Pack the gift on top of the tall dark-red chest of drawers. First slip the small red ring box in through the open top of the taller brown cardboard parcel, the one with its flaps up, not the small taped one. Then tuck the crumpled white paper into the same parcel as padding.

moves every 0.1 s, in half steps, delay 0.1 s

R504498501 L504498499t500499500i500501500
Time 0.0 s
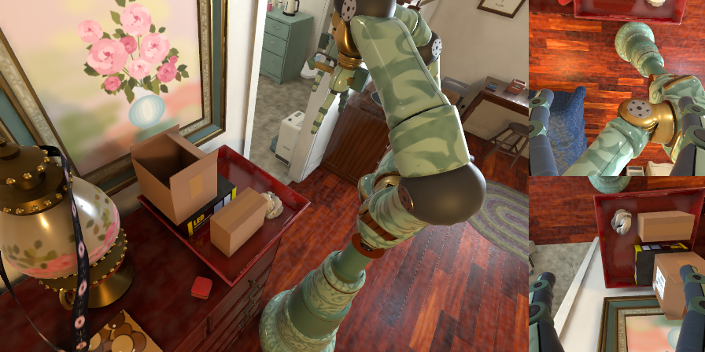C547 R547572399500600500436500423083t500451596i500549597e604553415 L538566349500600500564500577083t500550596i500451597e561554300

L493506495502500498500t500495500i500505500
R506500499 L476518485507502495500
L454532474513502492500t500495500i500505500
L437544462517502490500t500496500i500504500
L430552457517502488500t500490502i500516502e463550465
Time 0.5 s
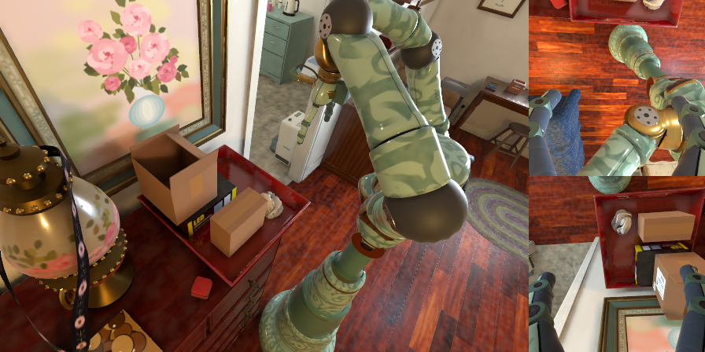C547 R547573399500600500436500423083t500450596i500549597e604553415 L528572344506599509564489576076t500543597i500457597e554562294

L430556457517500488500t500498500i500502500e480540470
L434558456517498488500t500488501i500521500e491530477
L438558456517496488500t500503499i500494499e485534480
L440560455517494490500e482536482
L439564453515492490500e478538485
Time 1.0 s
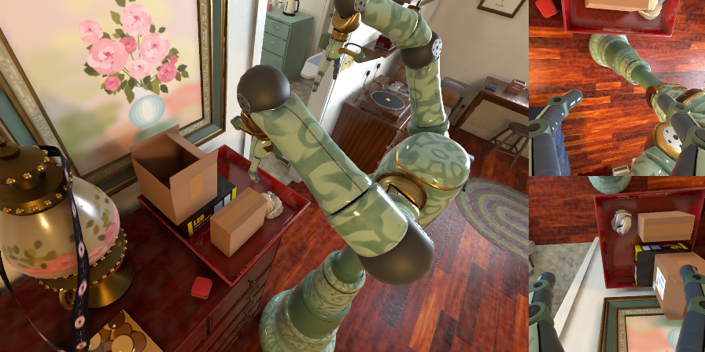C547 R547572399500600500436500423083t500450596i500549597e604552415 L509589332518595525560469574063t500538597i500465598e549572287

L441568453513490490500e474544487
L446570455513488490500i500498499e472548488
L452572456511486491500
L456576457507484491500
L461582461503484492500
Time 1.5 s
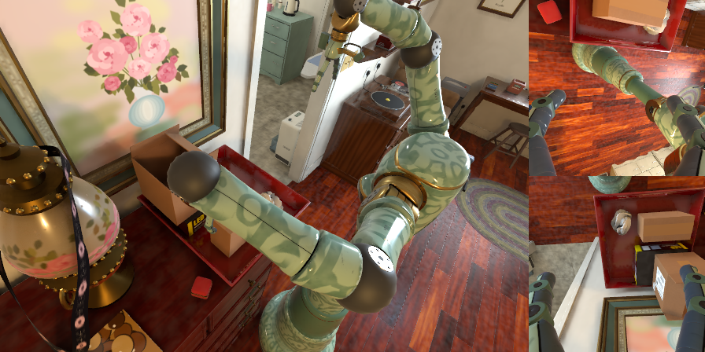C547 R547573399501600500436500423083t500450596i500549597e604552415 L493609320523590538547456576071t500541597i500459597e542585284

L465584464501482492500
L472588469499480494500
L477592475496478497500
L482594482492478499500
L487596490490478501500
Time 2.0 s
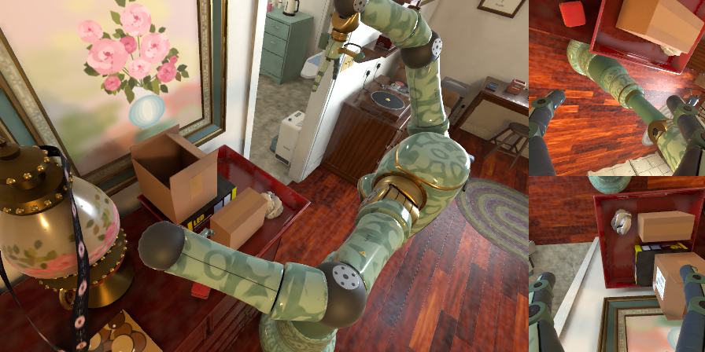C547 R547572399501600500436500423083t500450596i500549597e605552415 L484634312520589540529456585071t500541597i500459597e538596283

L492598497486480504500
L495598507482482504500
L498598514481484507500
L499596520479486511500
L502594528477488511500
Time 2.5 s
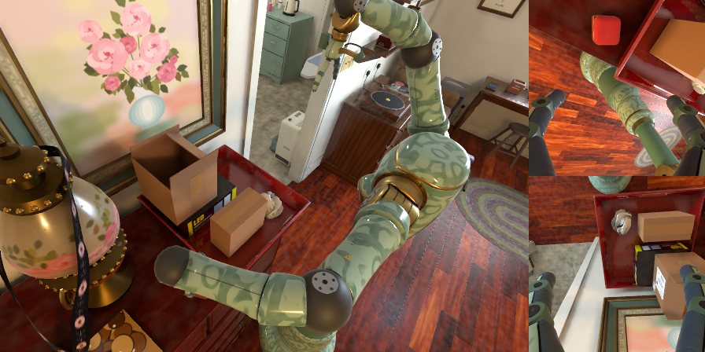C547 R547572399501600500436500423083t500450596i500549597e605552415 L481662314510596527516471594071t500541597i500459597e536604284

L502594534475492511500
L502586534477498509500
L502576532479502507500
L501562526482506504500
L502548518488508500500
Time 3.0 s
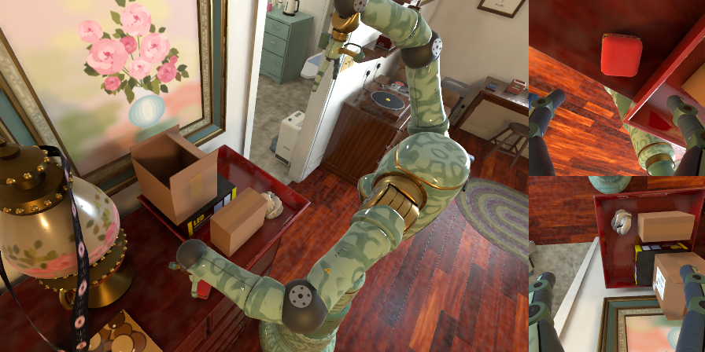C547 R547572399501600500436500423083t500450596i500549597e605552415 L480684322503600508517492598071t500541597i500459597e533625289

L503530510492506497500
hold
L504500499
hold
hold
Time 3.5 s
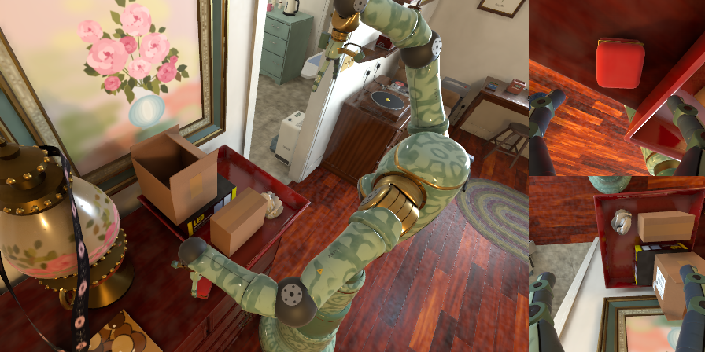C547 R547572399501600500436500423083t500450596i500549597e605552415 L480689323504600504519495598071t500541597i500459597e532629292

hold
hold
L508496501
hold
L506496499
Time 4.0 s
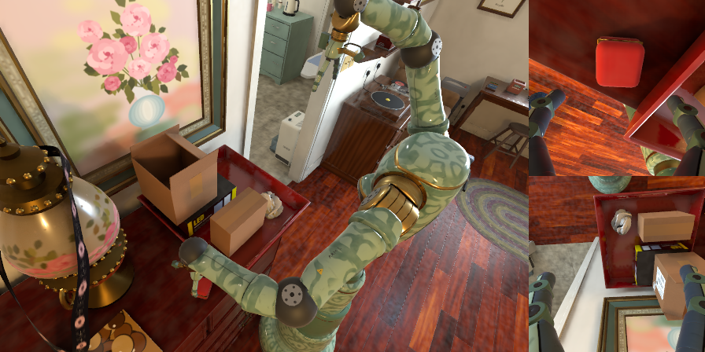C547 R547572399501600500436500423083t500450596i500549597e605552415 L481688323505600504519495598071t500541597i500459597e532629291

hold
hold
L502514500
L498532500
L498544502
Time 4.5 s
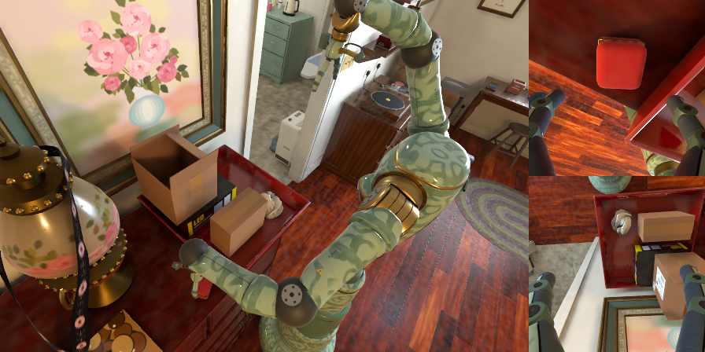C547 R547572399501600500436500423083t500450596i500549597e605552415 L480692323505600504519495598071t500541597i500459597e532631293

L500548502
L502542502
L502534502t500499500i500501500
L504528499t500493500i500510501
L506520499t500499500i500501500
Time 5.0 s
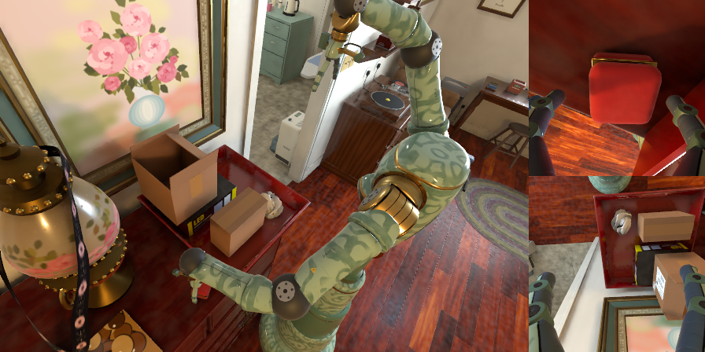C547 R547572399501600500436500423083t500450596i500549597e605552415 L479702324505600504519495598070t500541597i500459597e532637297

L506510501t500493500i500510501
Lt500503500i500497500
hold
Li500495499
Lt500495499i500504499
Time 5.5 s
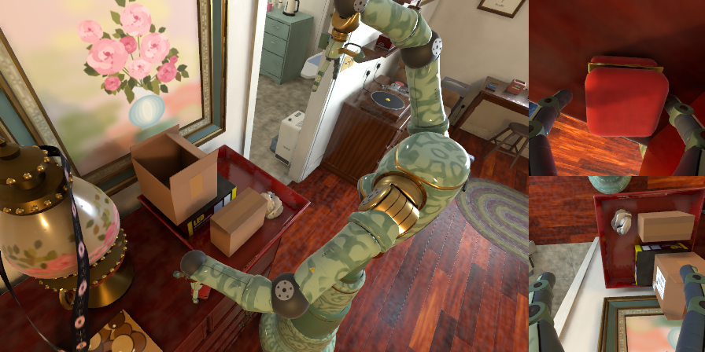C547 R547572399501600500436500423083t500450596i500549597e605552415 L480705324505600504519495598067t500539597i500462597e532639298

Lt500487499i500510499
Lt500487500i500511500
Lt500491500i500511500
Lt500498500i500505500
Lt500501500i500511499
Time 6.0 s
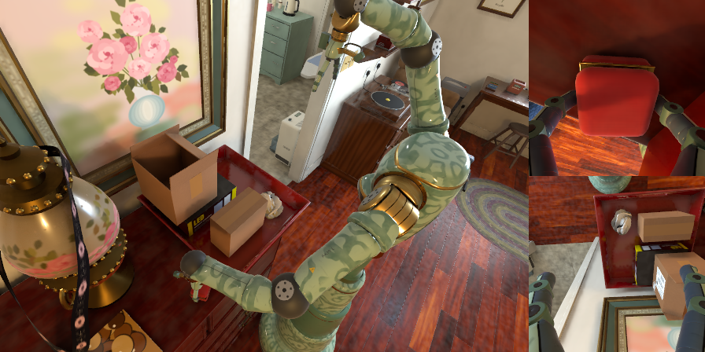C547 R547572399501600500436500423083t500450596i500549597e605552415 L480705324505600504519495598047t500529597i500470597e532639298

Lt500492499i500522495
Lt500483497i500530491
L504494499t500481497i500526492
L502478500503500504500t500476494i500529490
L502456500503498506500
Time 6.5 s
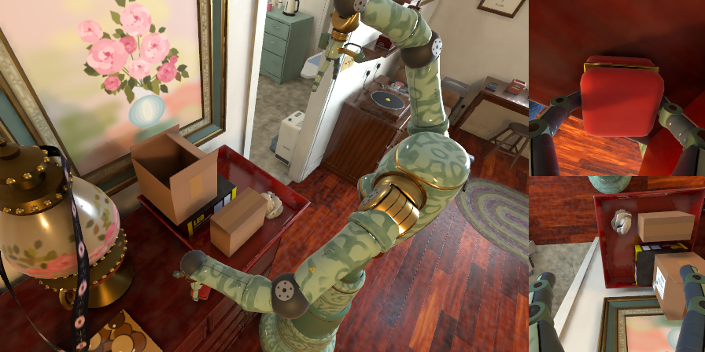C547 R547573399501600500436500423083t500450596i500549597e605552415 L479703323504600505519495598045t500530596i500474596e532637296

L501430504505498509500
L497412506508500511500t500479495i500530489
L491402509508500513500
L490396513506498513500
L488396520506498511500
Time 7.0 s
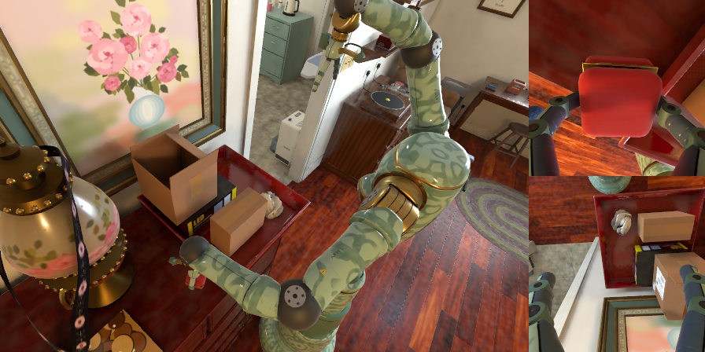C547 R547572399501600500436500423083t500450596i500549597e605552415 L477680326493599510519491598044t500529596i500474597e533623289

L487398522506500511500
L487398526506500511500
L488398530506498511500
L486400534506498511500
L487404538504500512500
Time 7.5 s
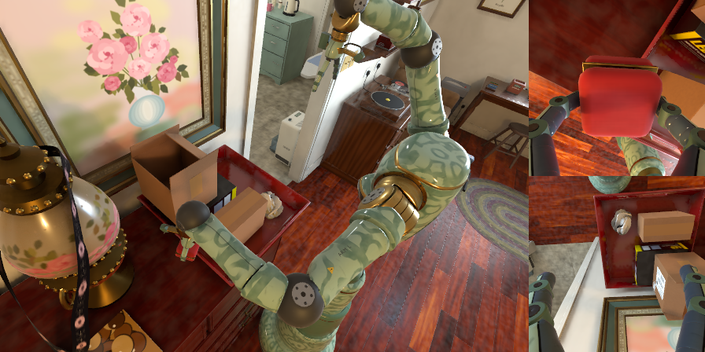C547 R547572399501600500436500423083t500450596i500549597e605552415 L472653333482597515519488598044t500529596i500474597e531619290

L485406542504500512500
L484408548504498512500
L485412554504498512500
L484418563504498512500
L481426571503498510500
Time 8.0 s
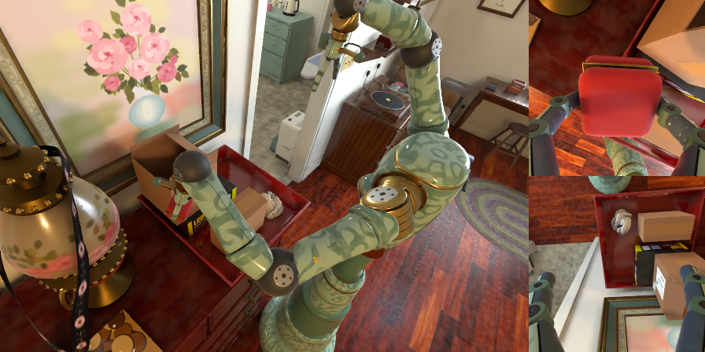C547 R547572399501600500436500423083t500450596i500549597e605552415 L466629347472594518519487597044t500529596i500474597e521620306

L478436578503500510500
L473450584504500512500
L469464589503498510500
L468482593503498508500
L466498593503500508500
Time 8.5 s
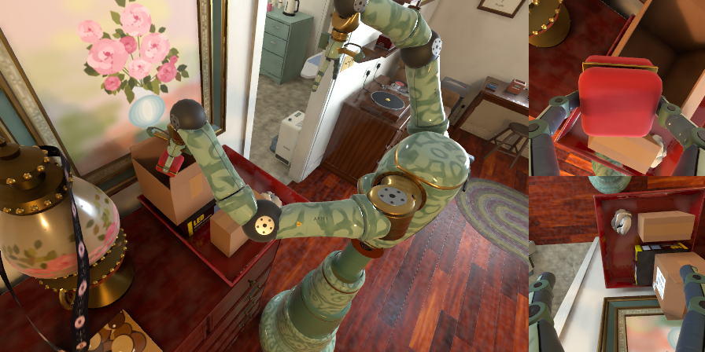C547 R547572399501600500436500423083t500450596i500549597e605552415 L457617371464591520519486597044t500529596i500474597e515612330

L469508583503500508500
L474514566501500506500
L480516549501498504500
L487512536
L497506521500500502500
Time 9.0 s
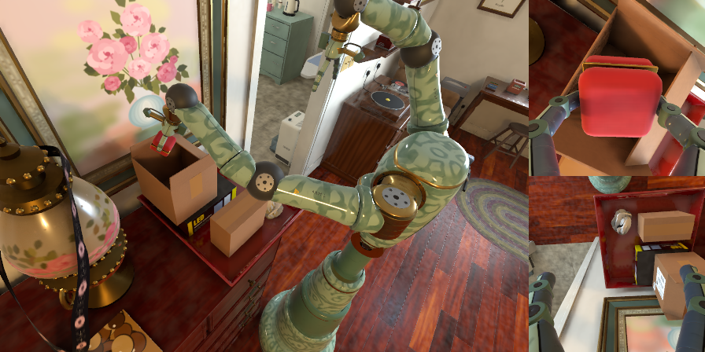C547 R547572399501600500436500423083t500450596i500549597e605552415 L448621388461590521519486597044t500529596i500474597e517605348

hold
hold
hold
hold
hold
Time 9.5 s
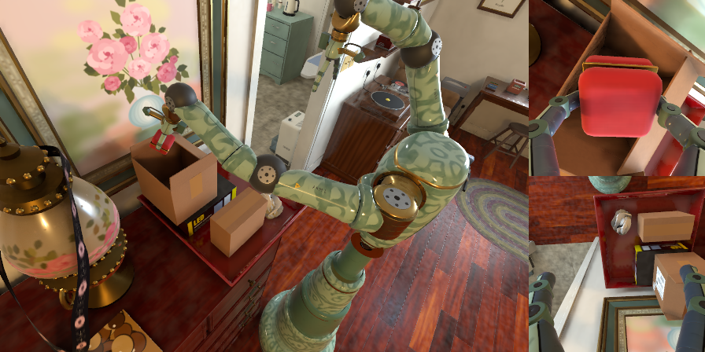C547 R547572399501600500436500423083t500450596i500549597e605552415 L448621389460589521519486597044t500529596i500474597e517605349

L510500499
hold
hold
hold
L508516499
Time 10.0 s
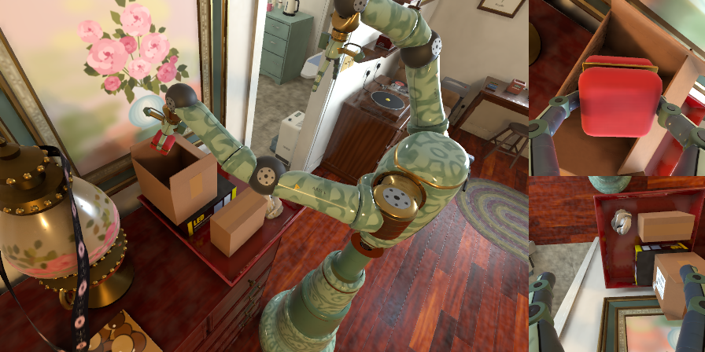C547 R547572399501600500436500423083t500450596i500549597e605552415 L448621389460589521519486597044t500529596i500474597e517605348

L510536499498500498500
L510552499496500497500
L508558499494500497500
L508560501494500497500
L510562503496500497500
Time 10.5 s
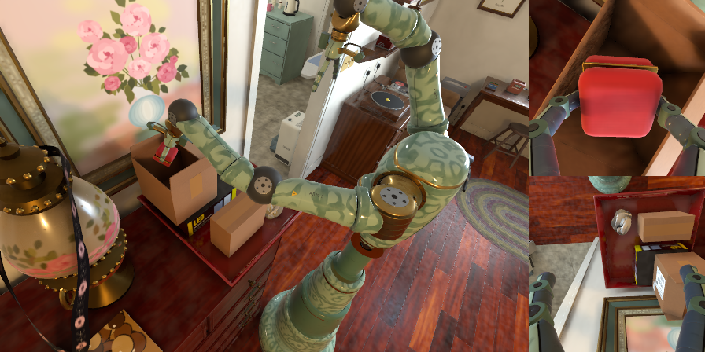C547 R547572399501600500436500423083t500450596i500549597e605552415 L449635389463591517519489598044t500529596i500474597e516613347

L510562503496500497500
L508560503496500497500
L511554505
L511548507498500498500
L509540505496500499500
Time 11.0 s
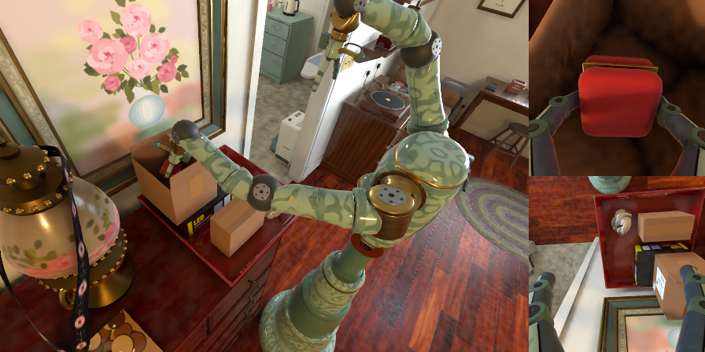C547 R547572399501600500436500423083t500450596i500549597e605552415 L450652390465593514518492598044t500529596i500474597e517620348

L508532503t500484497i500524493
L508516501t500495500i500509499
Lt500501500i500499500
Lt500503500i500497500
Lt500505500i500495500
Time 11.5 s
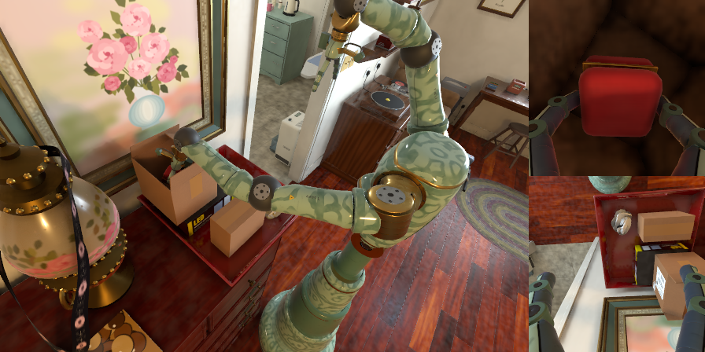C547 R547572399501600500436500423083t500450596i500549597e605552415 L450656390466593513518493598049t500531596i500472597e518622349

Lt500505500i500493500
Lt500503500i500495500
hold
Lt500499500
hold
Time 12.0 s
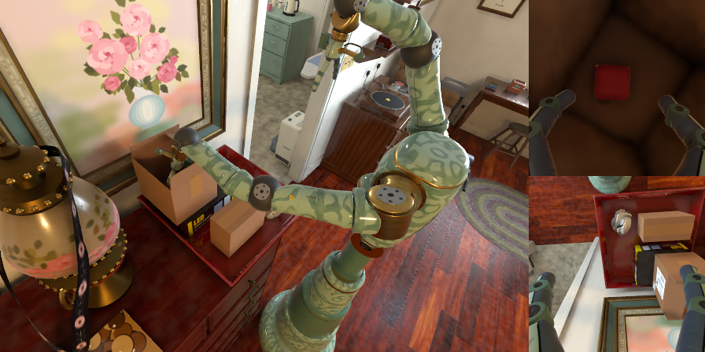C547 R547572399501600500436500423083t500450596i500549597e605552415 L450656390466593513518493598058t500535596i500466597e518621349

hold
hold
L506478497492500503500
L503458492483500506500
L501434480473502510500
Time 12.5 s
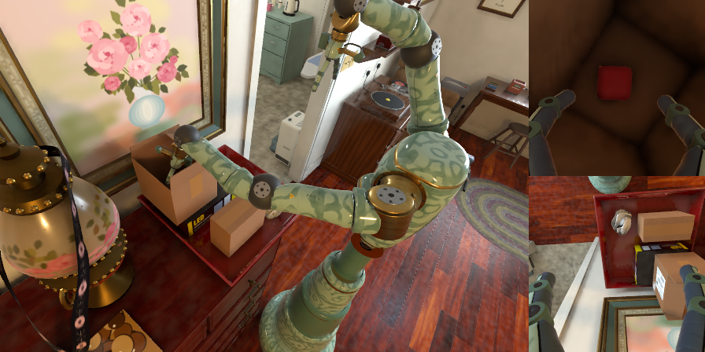C547 R547572399501600500436500423083t500450596i500549597e605552415 L450652390464593507518499598057t500534596i500466597e518619351

L498416468467504510500t500506500i500494500
L497408458467504512500t500515500i500485500
L499406450469504512500t500513501
L507406443473506512500t500509500
L519410443475510509500t500503500e492470453
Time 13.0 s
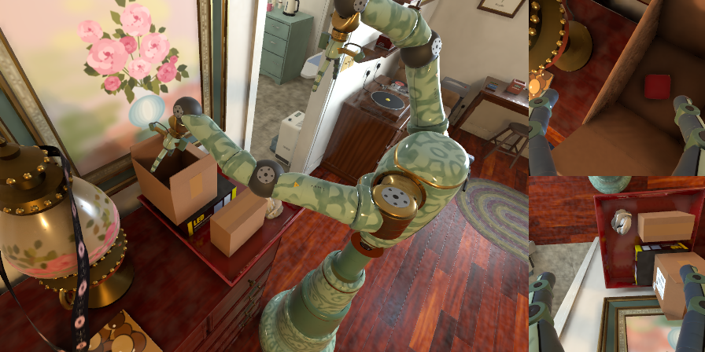C547 R547572399501600500436500423083t500450596i500549597e605552415 L448628378454587483521529593083t500548597i500451597e516608347

L547424456481514507500e489478435
L577444474486518504500t500501500e494482420
L596476497492518499500e499490432
L606502520497516496500e502490453
L603520535501514494500e502488471
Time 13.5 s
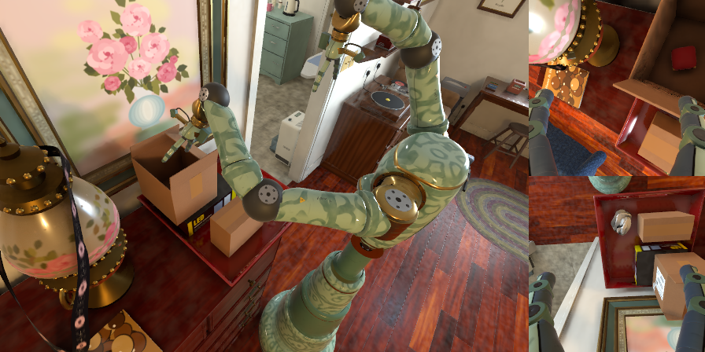C547 R547572399501600500436500423083t500450596i500549597e605552415 L467617373449584481534540585083t500550597i500451597e515604328

L600532541503512494500e502486486
L596538542503512494500e502486498
L592542542503510494500e501488508
L590544543505510493500e500494514
L589548545505510493500e499498520
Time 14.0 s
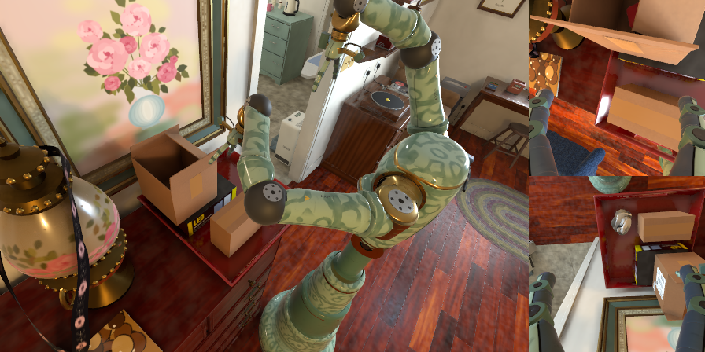C547 R547572399501600500436500423083t500450596i500549597e604553415 L492628385452587489545535582083t500550597i500451597e516600327

L586552543505510491500e498502531
L586554541505510491500
L584558539505512493500
L582560538507512493500
L579564534507512491500
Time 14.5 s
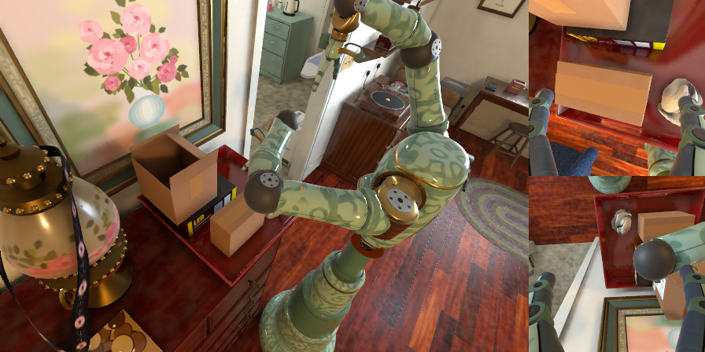C547 R547572399501600500436500423083t500450596i500549597e604552414 L514644396458591498556528578083t500550597i500451597e515605336

L577568530507512491500
L574574527509512491500
L571578521511514491500
L566584510513518490500
L557586501517520488500
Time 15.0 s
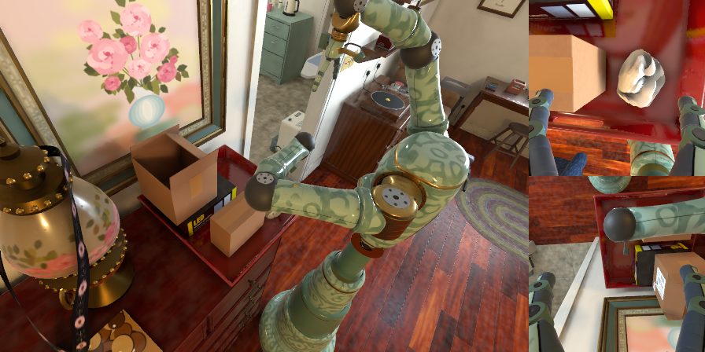C547 R547572399501600500436500423083t500450596i500549597e604552414 L533665402466594511568516572083t500550597i500451597e516617344

L539576493519520489500
L523560489519518491500
L509542491517514494500
L503524496514510496500
L504510499508506499500
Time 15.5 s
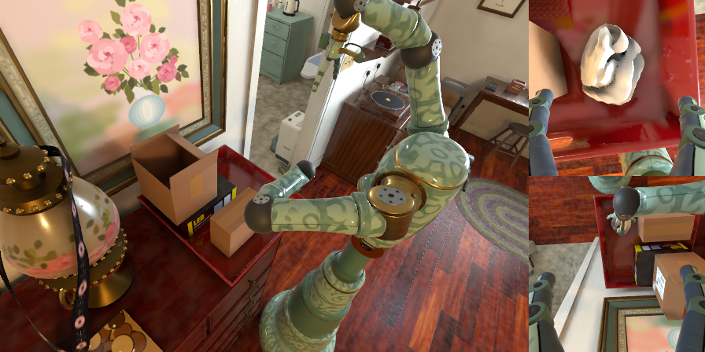C547 R547572399500600500436500423083t500450596i500549597e604552414 L539680401477592530578499562083t500550597i500451597e517626336

hold
hold
L502498500
L500502500500502502500
L494518503503508504500e500500500
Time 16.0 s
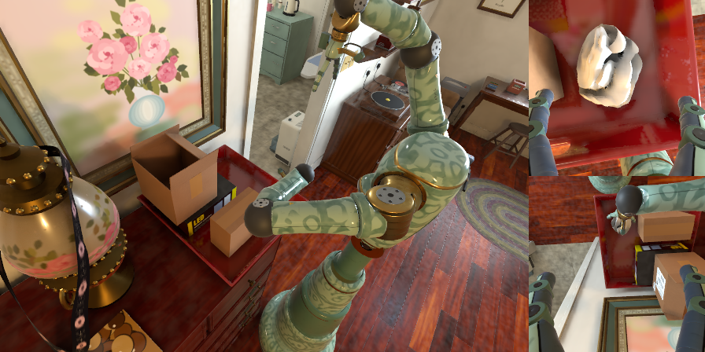C547 R547572399501600500436500423083t500450596i500549597e604552414 L539681401477592532579499561083t500550597i500451597e517627335

L487538508503514504500
L481552513503518506500
L481556513505518505500
L487552512504512503500
L493546509502506502500
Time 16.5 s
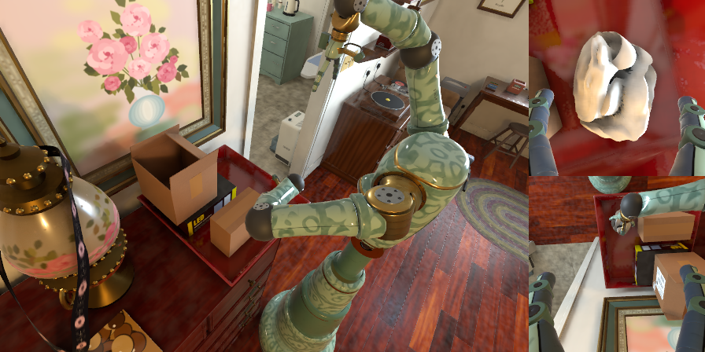C547 R547573399501600500436500423083t500450596i500549597e604553414 L534694404478590538587500549083t500550597i500451597e518631335

L497536508
L501526506
L503514504
hold
L504498499
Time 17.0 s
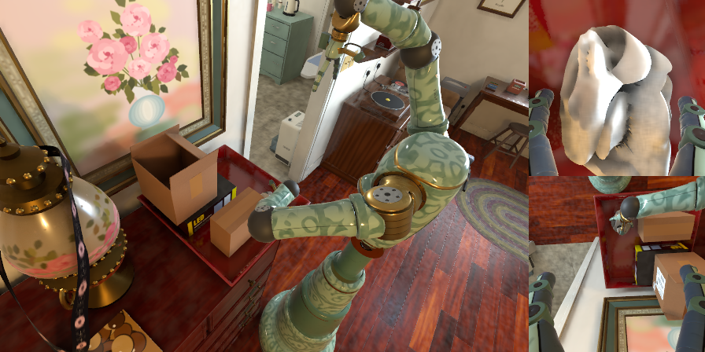C547 R547572399501600500436500423083t500450596i500549597e604553414 L533701405478590538587500548083t500550597i500451597e520635337

hold
hold
hold
L502498500
L498498500
